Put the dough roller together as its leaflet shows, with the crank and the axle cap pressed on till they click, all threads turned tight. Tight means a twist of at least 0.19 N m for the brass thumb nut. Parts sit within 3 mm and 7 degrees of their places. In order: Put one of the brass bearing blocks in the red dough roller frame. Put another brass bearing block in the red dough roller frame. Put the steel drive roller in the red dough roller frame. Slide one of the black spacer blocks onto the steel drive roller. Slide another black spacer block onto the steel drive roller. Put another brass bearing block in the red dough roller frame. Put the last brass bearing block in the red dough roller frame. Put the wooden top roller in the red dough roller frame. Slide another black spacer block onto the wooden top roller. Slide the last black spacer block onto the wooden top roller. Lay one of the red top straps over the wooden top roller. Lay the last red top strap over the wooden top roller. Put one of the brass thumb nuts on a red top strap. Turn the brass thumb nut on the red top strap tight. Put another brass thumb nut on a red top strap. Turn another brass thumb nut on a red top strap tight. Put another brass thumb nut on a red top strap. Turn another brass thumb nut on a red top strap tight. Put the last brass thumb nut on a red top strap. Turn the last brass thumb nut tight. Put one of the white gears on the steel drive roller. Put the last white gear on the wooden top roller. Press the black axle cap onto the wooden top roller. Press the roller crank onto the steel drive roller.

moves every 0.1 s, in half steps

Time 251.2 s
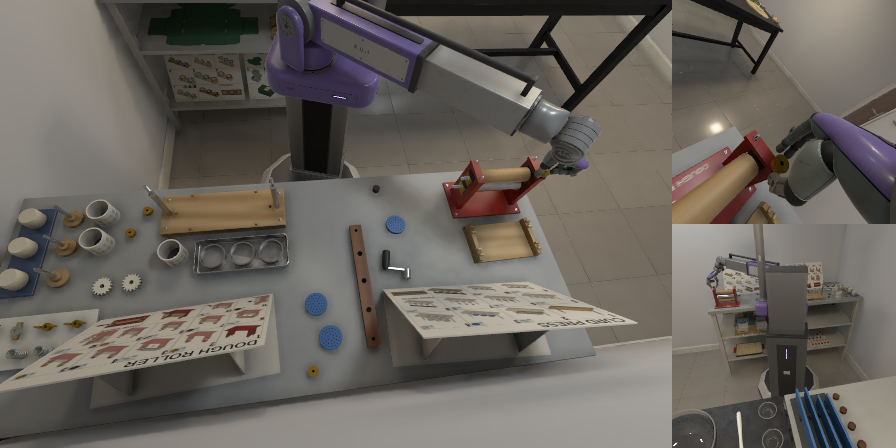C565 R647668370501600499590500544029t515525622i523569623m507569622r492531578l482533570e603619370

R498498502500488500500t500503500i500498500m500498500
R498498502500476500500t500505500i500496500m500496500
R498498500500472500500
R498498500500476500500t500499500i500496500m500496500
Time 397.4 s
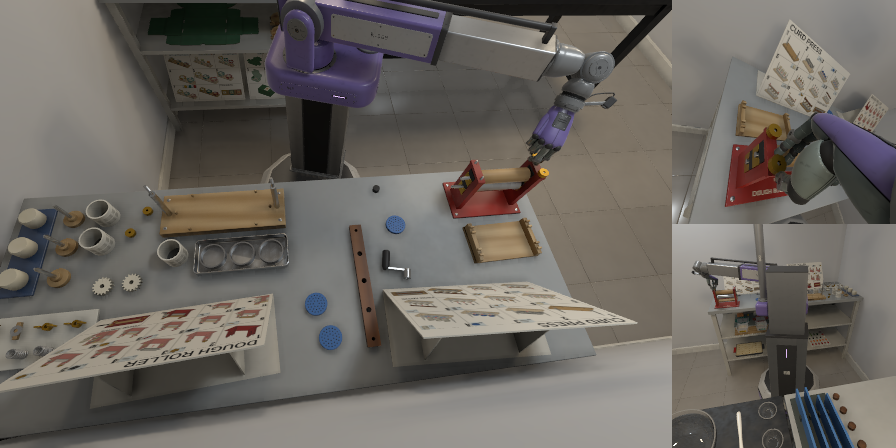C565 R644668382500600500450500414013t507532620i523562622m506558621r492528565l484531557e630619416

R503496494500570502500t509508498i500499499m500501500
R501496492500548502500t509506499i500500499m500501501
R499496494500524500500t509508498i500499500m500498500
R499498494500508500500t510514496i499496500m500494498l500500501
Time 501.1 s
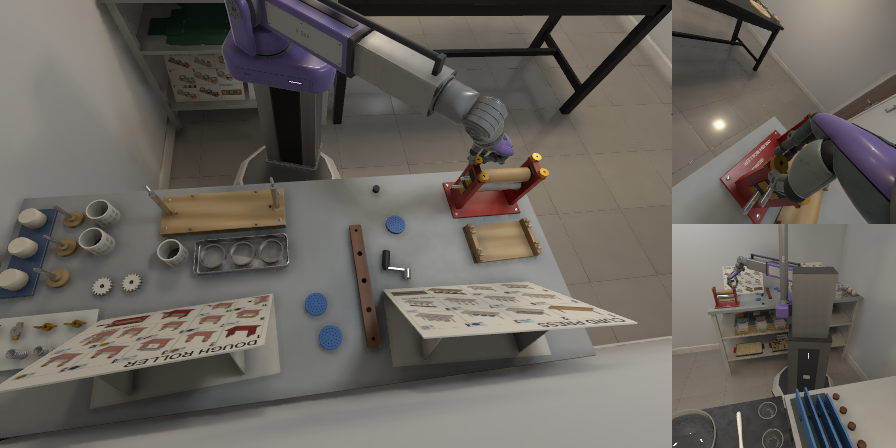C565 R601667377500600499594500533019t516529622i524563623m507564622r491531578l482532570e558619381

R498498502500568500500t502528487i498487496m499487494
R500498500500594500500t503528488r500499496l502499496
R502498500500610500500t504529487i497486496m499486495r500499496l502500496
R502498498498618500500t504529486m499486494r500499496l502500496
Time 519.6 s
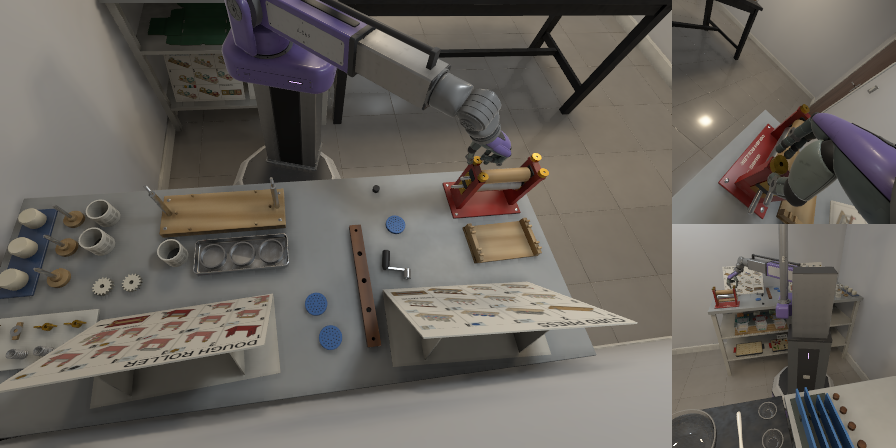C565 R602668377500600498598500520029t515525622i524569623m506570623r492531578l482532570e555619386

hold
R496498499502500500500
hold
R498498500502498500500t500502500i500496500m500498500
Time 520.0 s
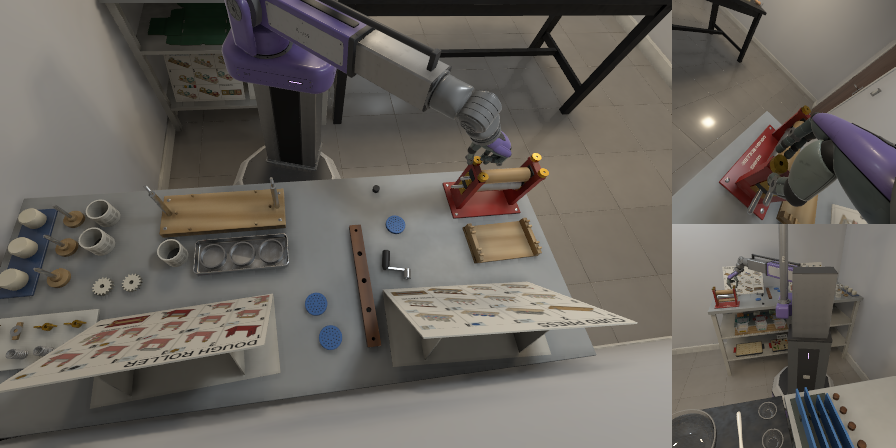C565 R601668377500600499597500523029t515525622i524569623m506570623r492531578l482532570e556619384

R498498502500488500500t500505500i500493500m500495500
R498500502500478500500m500495500
R498500502500472500500t500504500m500495500
R498498500500476500500t501507498i500496499m500498499r500500499l501500500
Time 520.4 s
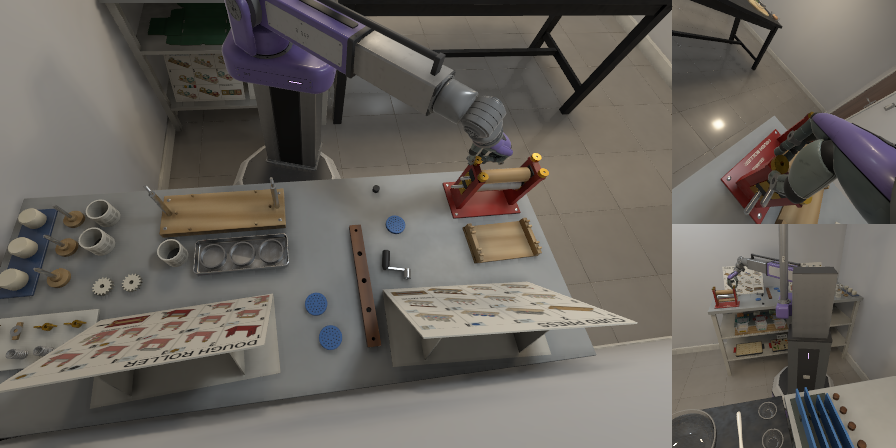C565 R601668378500600499593500537020t515528622i524563623m506564623r492531578l482532570e557619381

R498498500500502500500t502518493i499490497m500493496r500499496l501499497
R498498500500534500500t503528487i498485496m499488494l501499496
R500498500500568500500t502529487i497484495m499488494r500499496l502499496
R500498500500594500500m499487494r500499496l502500496
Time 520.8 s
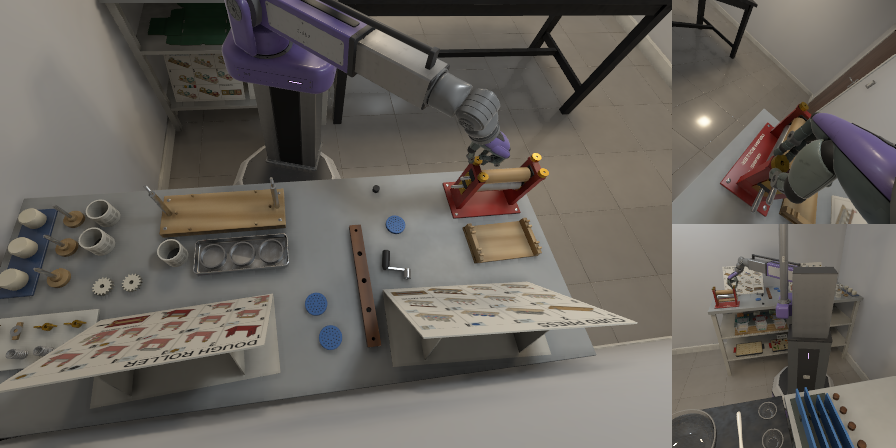C565 R601668378499600500600501507016t516531621i524561623m505563621r492530575l483531566e555619386

R500498498500612500500t502528487i497484495r500499496l501500496
R501498496498618500500t503527488i497485495m500488495r500499496l501499496
R501498496498622500500t503524490i497487496m500489496r500499496l500499496
R501498496496624499500t502522492i498489497m500491497r500499496l500500496
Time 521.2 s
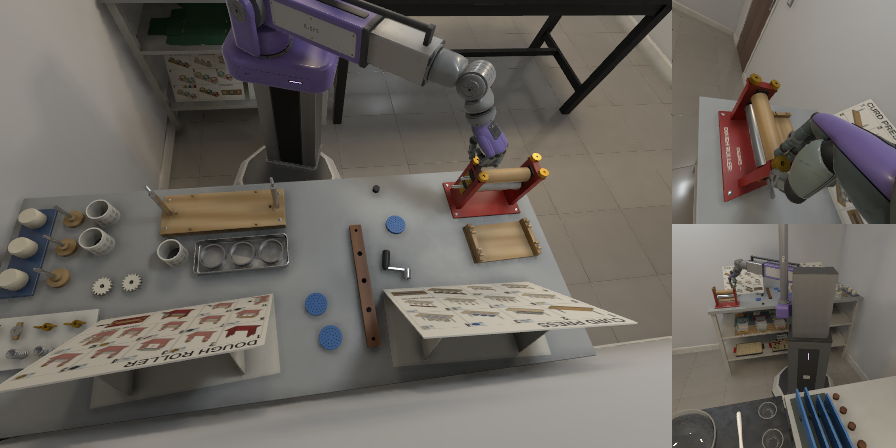C565 R602668377499600501571501430016t515531621i523560622m506562622r492529570l483530560e557619405

R499498496496624499500t502518494i498491498m500493498r500499496
R499498494498624500500t501515495i499492498m500495498r500499496l500500498
R497498494498624500500t501512496i499495499m500497499r500500496l500500498
R495498495498624502500t501509497i499498499m500499499
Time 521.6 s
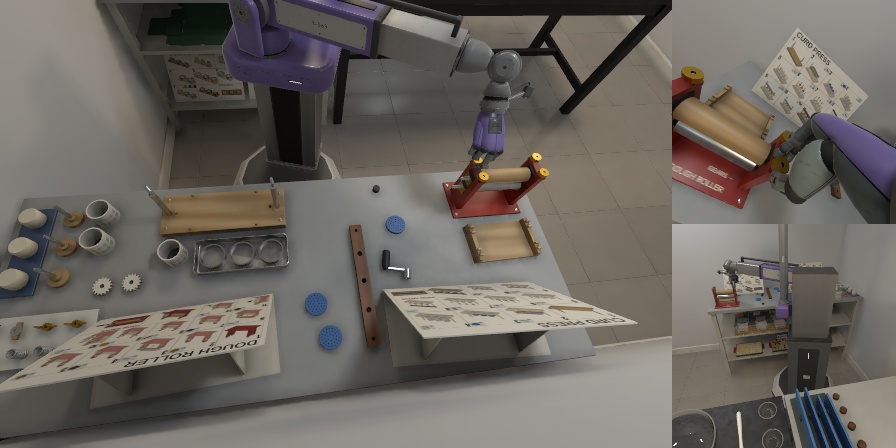C565 R602668377501600500502500400017t514529622i524559622m506562622r492528566l483531557e574619415

R494498497500624502500t502508498i499500500m501500500l501501500
R494498497502622502500r500501499l501500502
R494498497501602504500t503512496i500497499m500497499
R494498497501578504500t504516495i499494499m499494498r500501498
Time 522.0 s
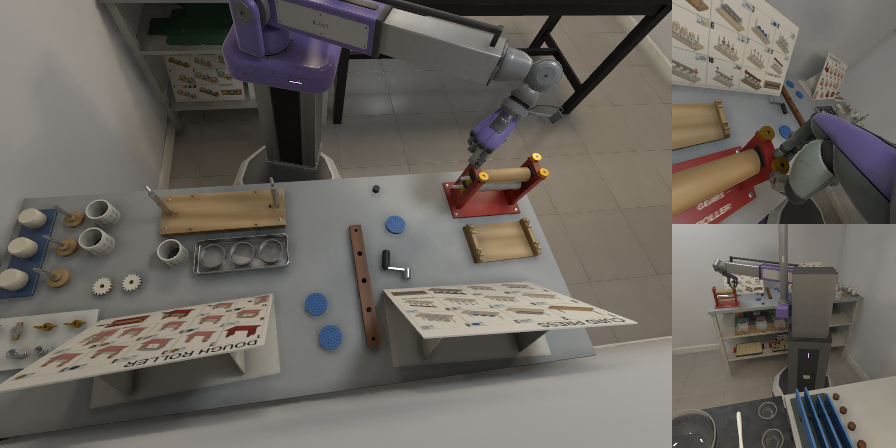C565 R601668376501600499423500436018t514529622i523560622m506563622r492529566l483531557e595619409

R494498499502544502500t504517494
Rt505524491i498491497m500491496
Rt505523492m500492497l500501500
Rt504521492
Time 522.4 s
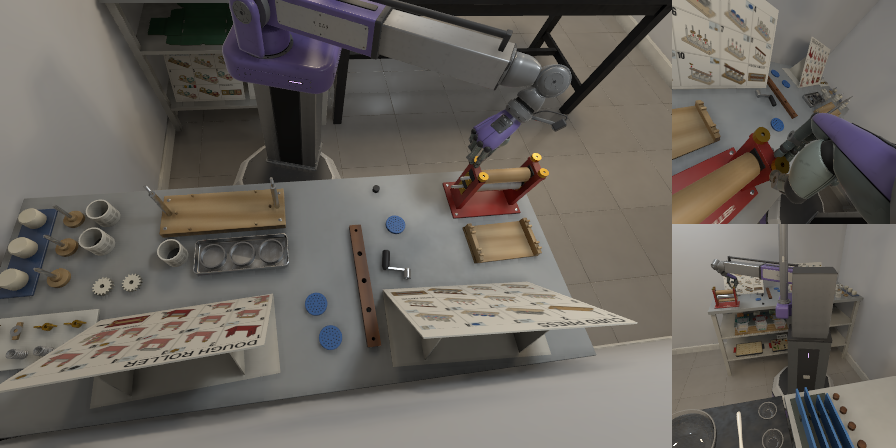C565 R601668376501600499416500446016t514530622i523559622m506562622r492529565l483531557e599619406

Rt504523491i499490497m499491497
R496498499502498502500t502512496i500495499m500495498r500500499
R496498501502490502500t499500500i499500500m501500500r500500501l500499500
R496498501502476500500t500499500i499501500m500501500
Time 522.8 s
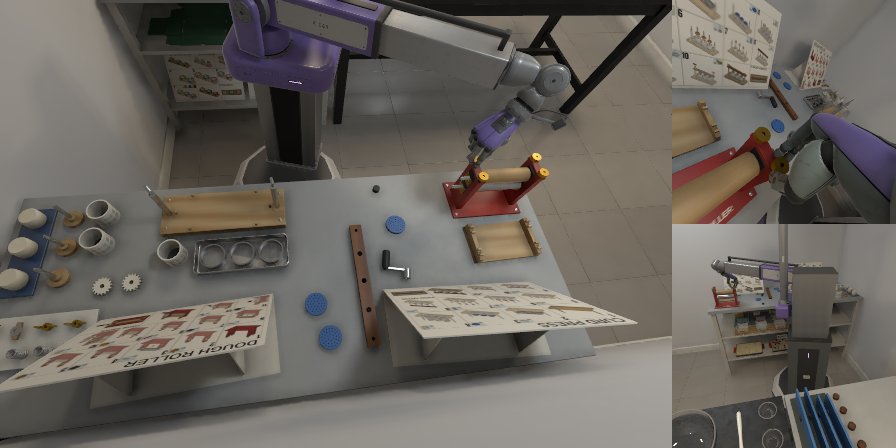C565 R601668376500600499418499442019t515528622i523560622m507563622r493529565l483531557e599619406

R496498501502458500500
R496500501502436500500t500500499i500501500m500501500
R498500502502412500500i500501500m500502500
R498498502502396500500t498498500i500503500m500504500
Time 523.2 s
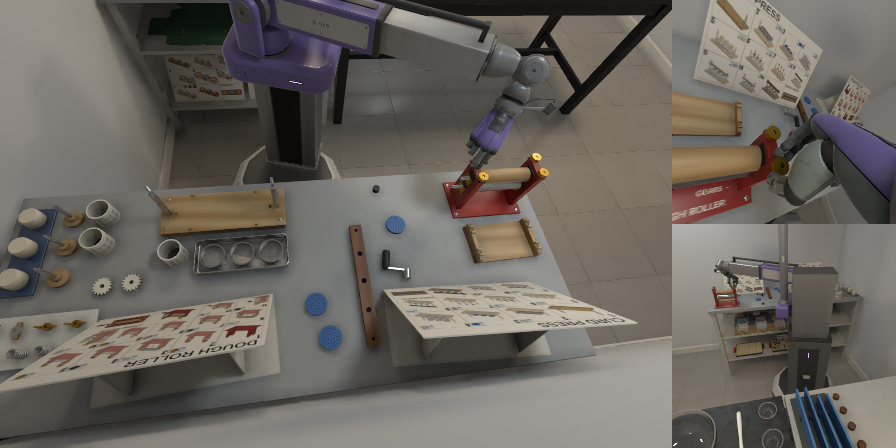C565 R601668376500600500456500410023t515526622i523562622m506565622r492529565l483531557e589619412

R498498502500390500500t498498500
R498500502500390500500
R497500504500392500500
R497498504500392498500
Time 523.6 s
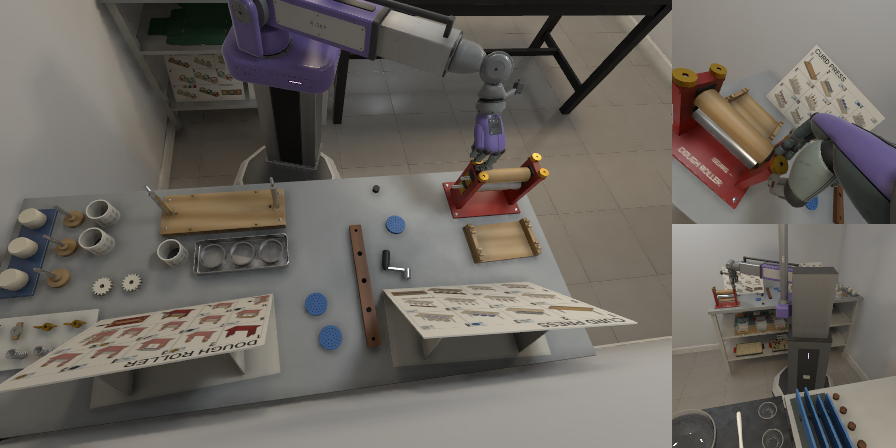C565 R601668377499600500532500405027t514524622i523564622m506567622r492529565l483531557e569619414

R498498502500392498500t501501500i501503500m500501500r500500503l501499505
R498498502500392498500r499501505l500501508
R496498501502390498500i501504500m500501500r499501505l500501507
R496498501502392498500m500501500r499502505
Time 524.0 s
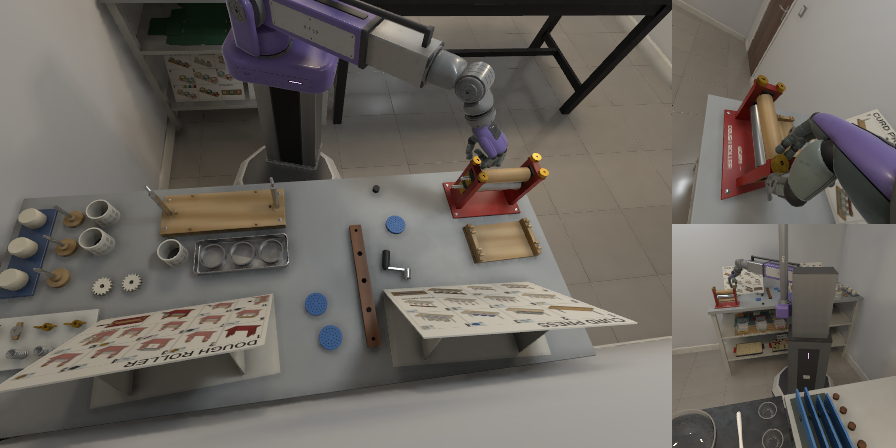C565 R601668377498600499589501454028t515525622i524568622m506568622r492530572l483531563e556619404

R498496500502390498500r500501503
R498496502502400498500r500501503l500500502
R498496502503420496500l500501502
R498498502502446498500r500500502l500501502
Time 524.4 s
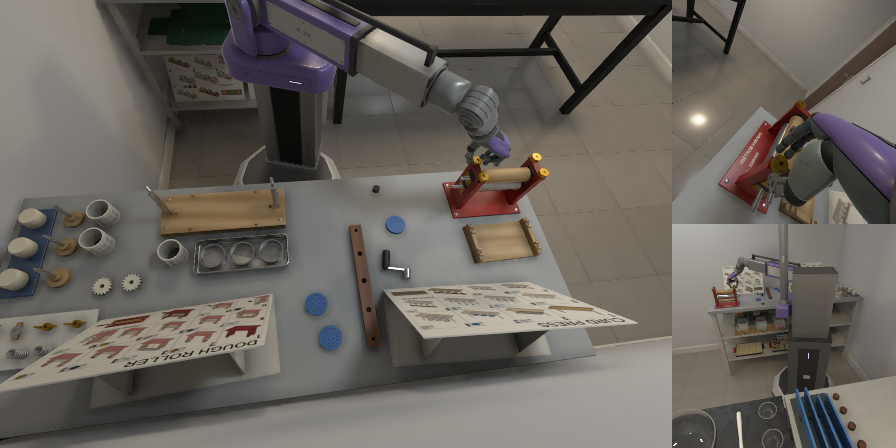C565 R601668377500600498599500516029t515525622i524569622m506569622r492532575l482531566e555619388

R498498500502474498500l500501502
Rr500500502l500501502
Rl500501504
hold
R498498502502498500500t500502500i500502500
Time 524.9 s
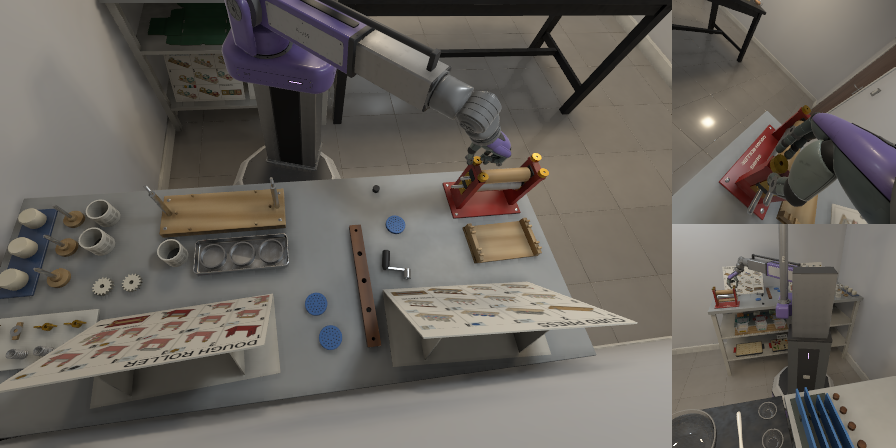C565 R601668377500600499597500522029t515525622i524569622m506569622r492532578l482533570e555619384

R498498502502488500500t500505500i500499500m500496500l500500501
R498498502500478500500i500495500
R498498502500472500500t500504500i500493500m500496500
R498498502500476500500t500499500i500499501m500497501
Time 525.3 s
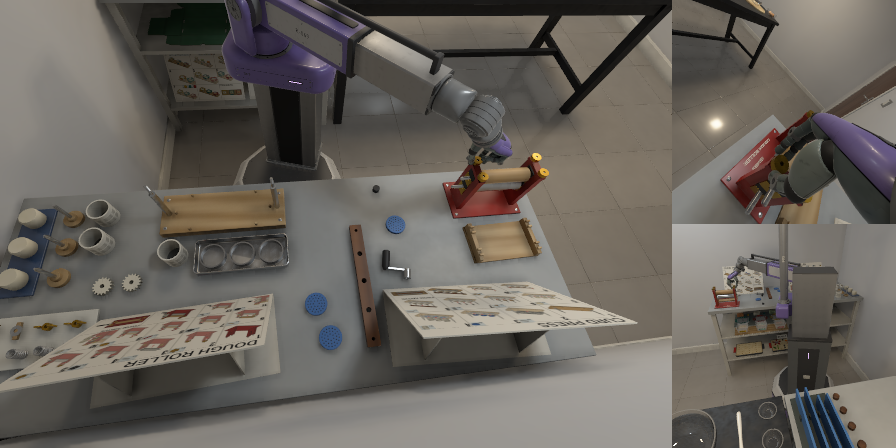C565 R601668378500600500594500535022t515529622i524565622m506565622r492532578l482532570e557619381

R498498500500502500500i500498501m500500501
R498498500500534500500t500506498i499500500m500499499
R498498500500568500500t501516495i499494498m500493497r500499496l501499497
R500498500500594500500t502519494i499493498m500491497
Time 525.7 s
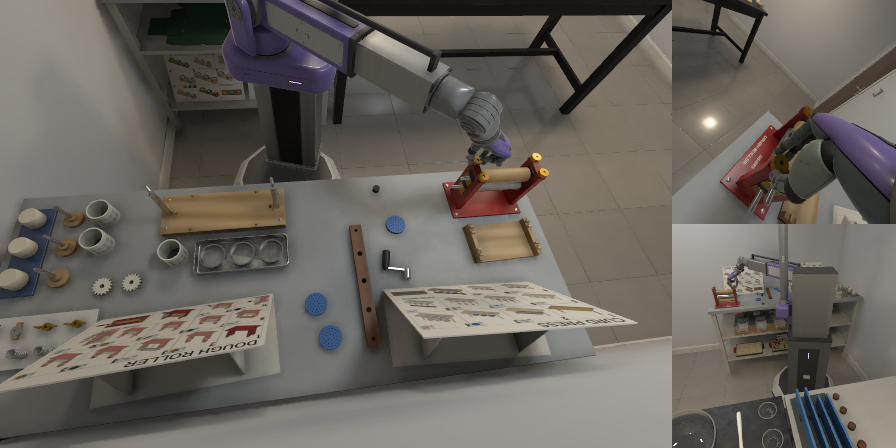C565 R601668377499600500599501516019t514530621i523564623m506564622r492531577l482532569e555619386

R500498502498612500500t503520493i499491497m500491497r500499496l502499496
R500498502498618500500t504522492i498489497m499490496r500499496l502500496
R500498500498622498500t504525490i498488497m499489495r500499496l502500496
R500496500496624497500t505527488i498486496m499487494r500499496l501499496
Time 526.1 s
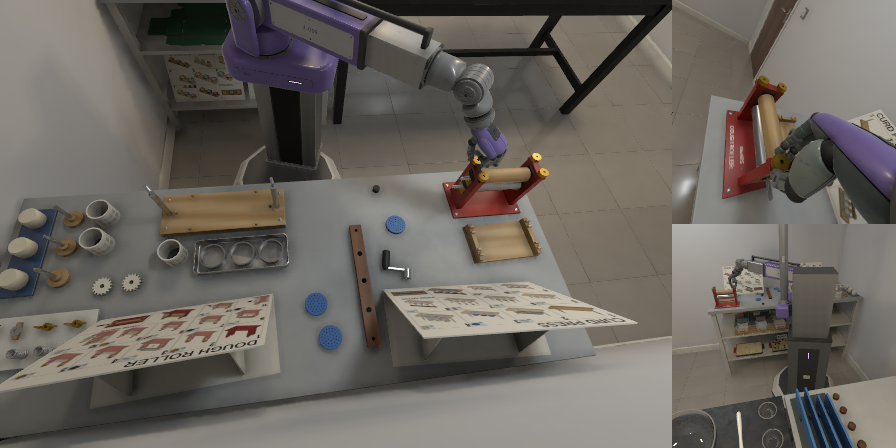C565 R601668377499600501579501439017t514531621i523563623m506562622r492530573l484531564e556619405

R500496498496626499500t505529486i498485495r500499496l500499496
R500498498498626500500t505528488i498486496r500499496l500499496
R501496496498626502500t505526488i498487496m500489495r500499496
R499496496498626502500t505524490i498489497m500491496r500499496l500501498
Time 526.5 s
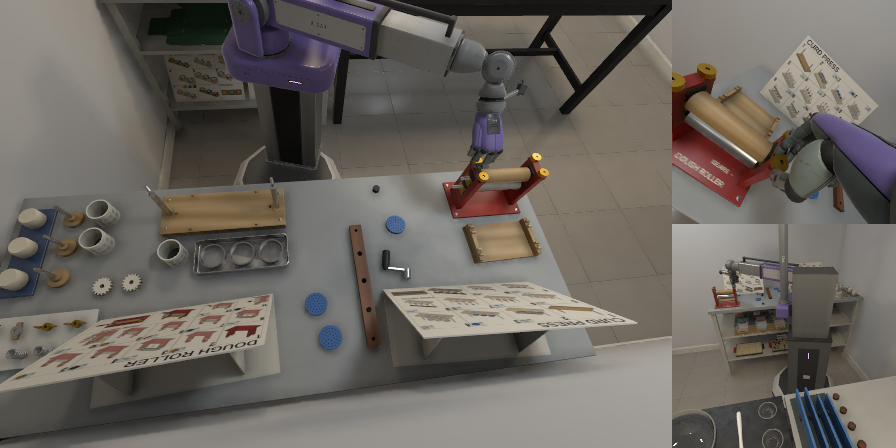C565 R601668377501600501502501400016t514531622i524563622m506562622r492529568l483530559e574619415

R497496495498624502500t504521492i498491498m500492497r500500496
R497496495498620502500t504519493i499492498m500493498l500501499
R497496495498604502500t504517494i499493498m500495498r500500497
R497496495500578502500t504515495i499494498m500495498
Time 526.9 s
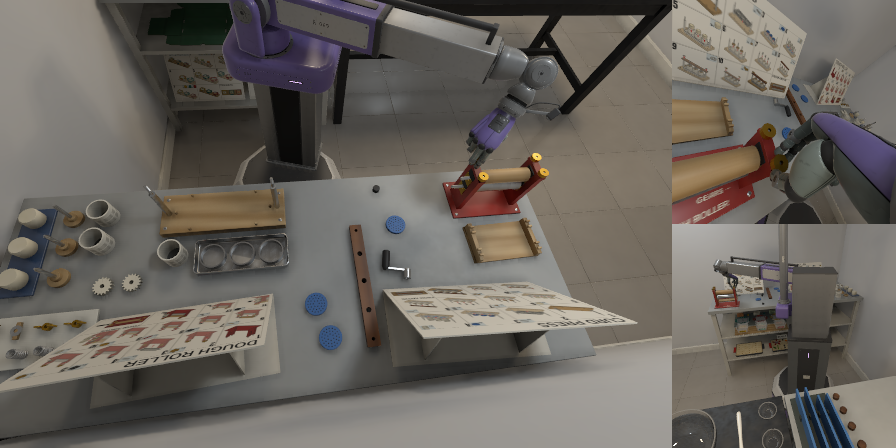C565 R601668377501600499427500431017t514531622i524563623m506562622r492529565l483531557e595619410

R497496495500544502500t504514495i499496499m500496498l501500500
Ri499495499
Rt505520492i499492498m499493497r499501499
Rt505523491i498490497m499491496
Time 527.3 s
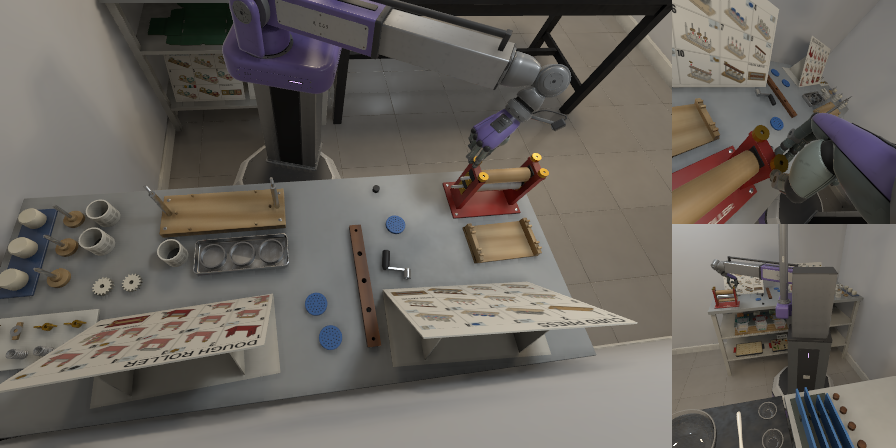C565 R601668377500600499416500446017t514530622i524563622m506563622r492529564l483531556e599619406

Rt505524490i498490497
R495496495500498500500t503513496i499495499m500496498r500500499
R495496495500492500500t500499500i501500500m500501500r500499500
R495496495500476500500i501501500
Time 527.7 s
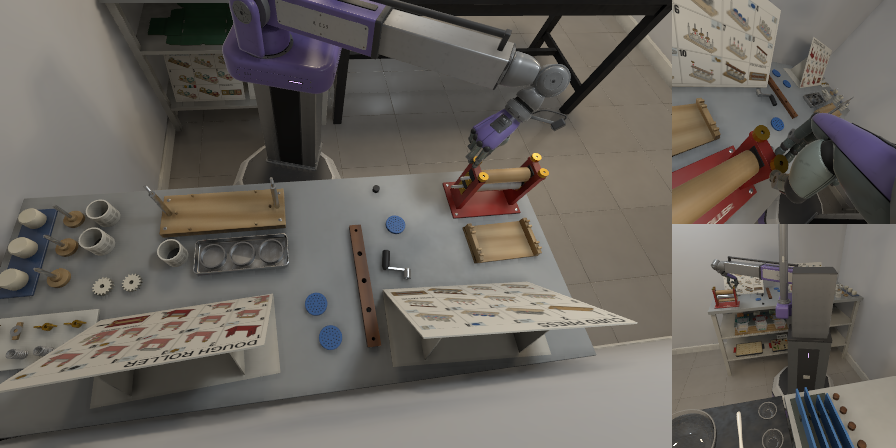C565 R601668377500600500417500444019t514529622i523563622m506562622r492529564l483531556e598619406

R497498495500458500500m500502500
R498498498500436500500t500501499i500502500r500500499
R498498500500412500500t500501499i500502500m500502500
R498498500500396500500t499499499i500504500m500504500
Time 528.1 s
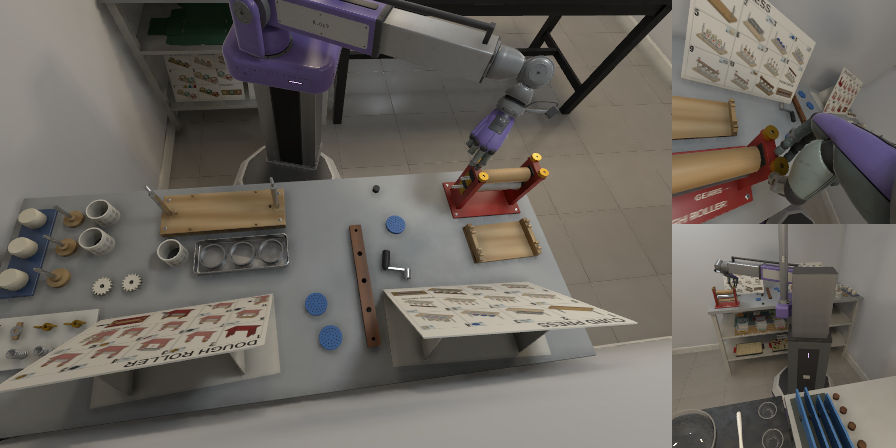C565 R601668376500600500448500414023t515526622i524565622m506564622r492528565l483531556e589619412

R498498502498392500500i500502500
R500498502498392500500
R500498502498390498500
R500498502500390498500t501500500i500501500m501501500r500500503l500500502
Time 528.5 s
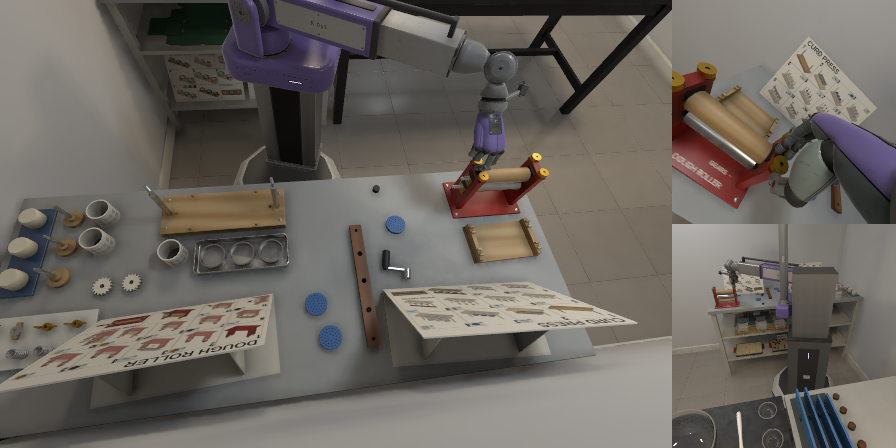C565 R602668377499600500523500403027t514526621i524567622m506568622r492528565l483531556e569619414

R498496502500392498500t501500501m501501501r499502506l499500508
R498496502500392498500i500502501m500501501r499502506
R496496501500390498500r499501505l500499507
R496496501501392496500m500501500r500501503l500500505
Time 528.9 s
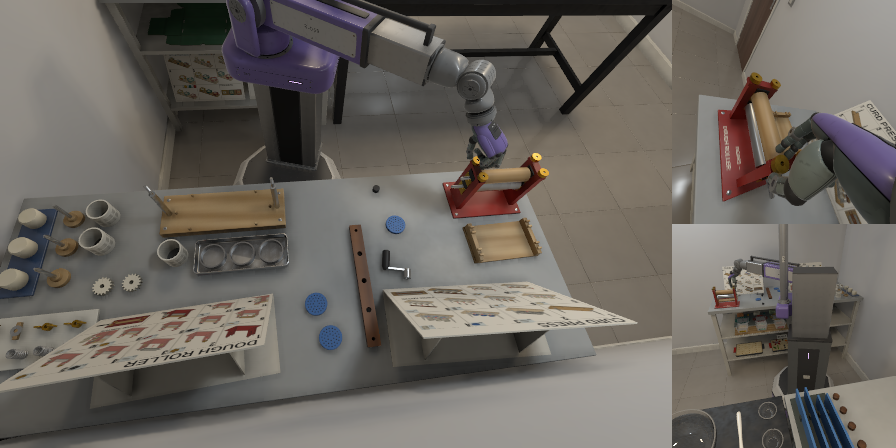C565 R601668377498600499584501446029t515526622i524569623m506569623r492530572l482531564e556619404

R498496500503392496500r500501503l501501504
R498496500502400498500r500501503
R498496500502418498500r500501503l500501502
R496496501502446498500l500501502
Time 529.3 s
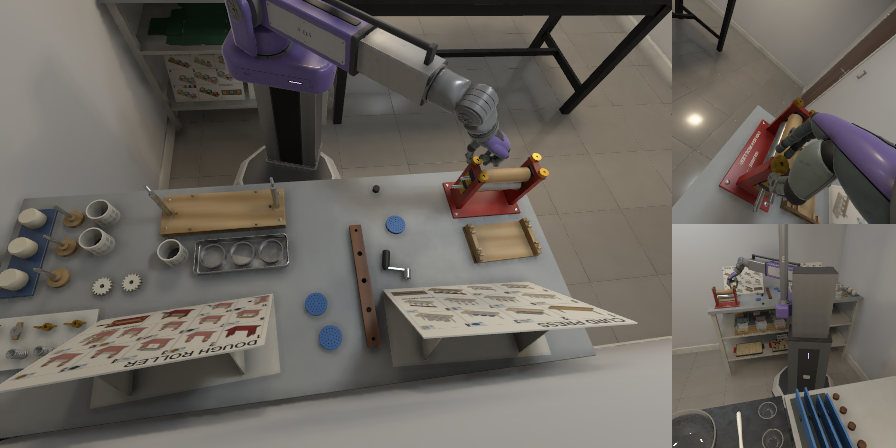C565 R601668378499600499599501512029t515526622i524569623m506570623r492531576l482531568e555619387

R498498500502476498500r500500501l500501502
R498498500l500501502
hold
hold
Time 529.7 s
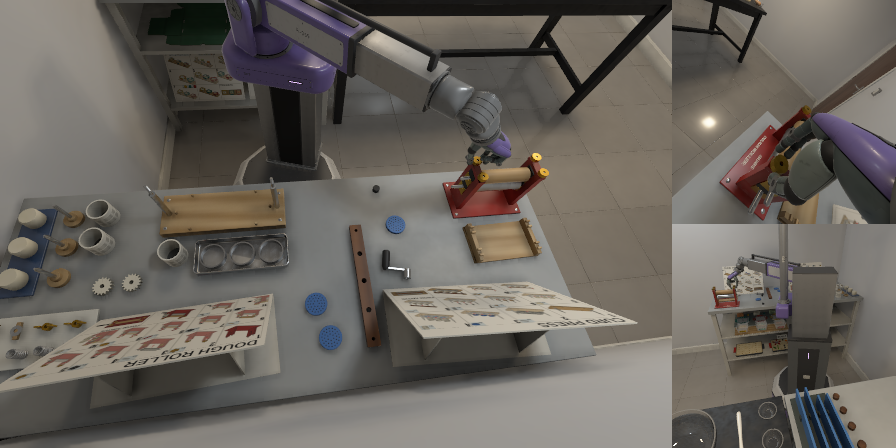C565 R601668378500600500597500523029t515526622i524569623m506570623r492531578l482532570e556619384

R498498502500488500500t500504500i500494500m500497500l500500501
R498498502500476500500t500506500i500493500m500495500
R498498500500472500500
R498498500500476500500t500501500i500498500
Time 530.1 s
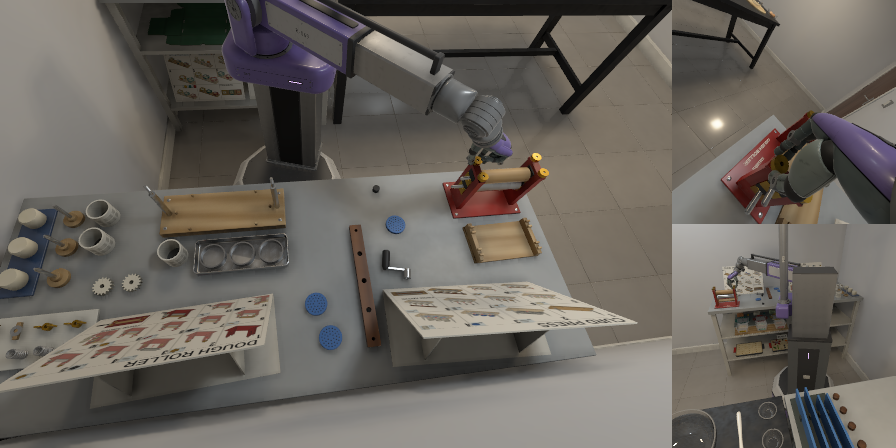C565 R601668378500600500594500535021t515529623i524563623m506565623r492531578l482532570e557619381

R498500500500502500500t500509497i499496499m500498499r500500499l501500499
R500500500500534500500t501519493i498491498m499493497r500499496l501499497
R500498500500568500500t502524490i498488497m499490496l502499496
R500498500500594500500t502524490i498487497m499490496r500499496l502499496
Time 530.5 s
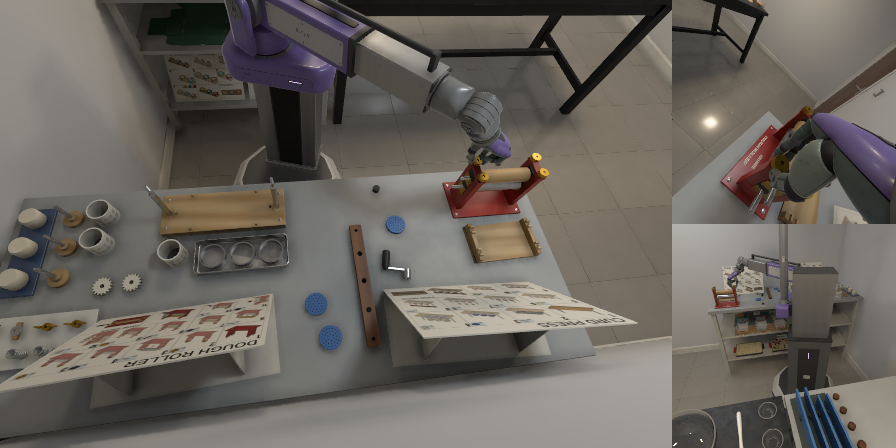C565 R601668378499600500599501516017t516531622i523561623m506563622r492531575l482531567e555619386

R500498498498612500500i498489497m500491496r500499496l502500496
R501498496498620500500t502521492m500492497r500499496l501499496
R501498496496622497500t502518493i499492498m500494497r500499496l501499496
R499498496496624499500t502516494i499493498m500495498r500499496l501499496
